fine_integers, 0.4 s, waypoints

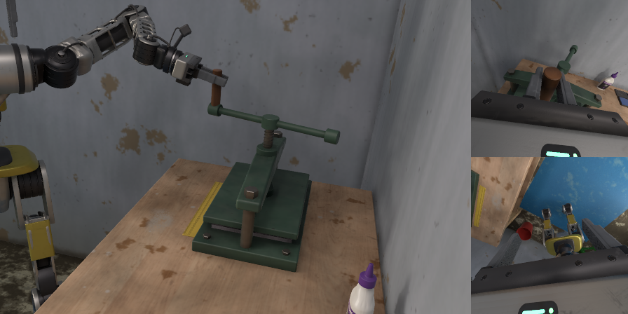R 340 29 481, 0 0 -100, 0 -100 0, 110. L 338 564 354, 58 77 -27, 80 -61 0, 24. Camera 1293 -4 624, -77 50 -40, 52 85 8
33959,2917,48124,-31388,-3,-6,11000,33835,56435,35389,-19288,-9573,-14590,2443

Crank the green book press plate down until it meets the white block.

33991,2981,48112,-31392,3,-14,11000,31514,67029,35352,-18398,-10526,-13893,1387
